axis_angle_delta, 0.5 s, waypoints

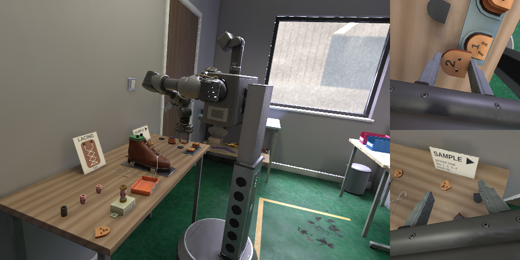R 577 -71 257, 51 43 -74, 64 -76 0, 76. L 343 11 87, 4 -17 -99, -97 -24 0, 46. Base. Camera -401 1191 544, 47 -84 -26, -85 -51 9

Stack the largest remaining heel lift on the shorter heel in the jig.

right position: 0.0 0.0 0.0
left position: -1.1 -0.9 -0.2; rotation: -0.06 0.05 -1.00 2.5; gripper: 3.6
base: 0.0 0.0 0.0
